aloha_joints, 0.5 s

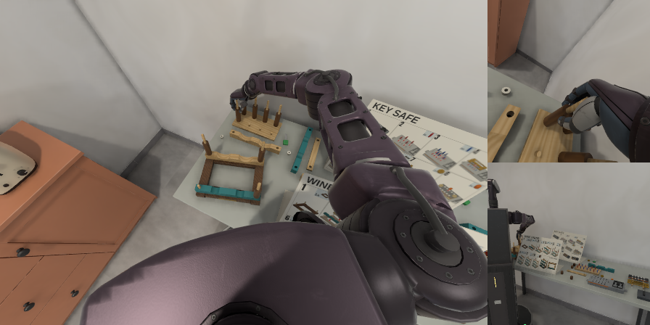R joints 80 24 -112 52 111 -27 -17, 651 -118 99, 0 0 -100, 81 59 0, 17, tips 13 25 104, 20 55 106, 5 55 105, -8 34 49, -18 33 44. Torso joints 722. Base. Camera 114 -17 643, 44 -10 -89, -23 -97 0
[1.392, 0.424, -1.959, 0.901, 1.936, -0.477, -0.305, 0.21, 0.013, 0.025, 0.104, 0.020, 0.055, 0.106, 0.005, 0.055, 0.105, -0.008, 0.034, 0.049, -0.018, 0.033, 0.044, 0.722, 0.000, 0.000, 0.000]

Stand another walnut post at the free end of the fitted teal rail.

[1.638, 0.539, -2.072, 1.353, 1.909, -0.501, -0.248, 0.02, 0.015, 0.043, 0.097, 0.018, 0.044, 0.102, 0.005, 0.046, 0.102, -0.008, 0.035, 0.047, -0.018, 0.034, 0.043, 0.723, 0.000, 0.000, 0.000]
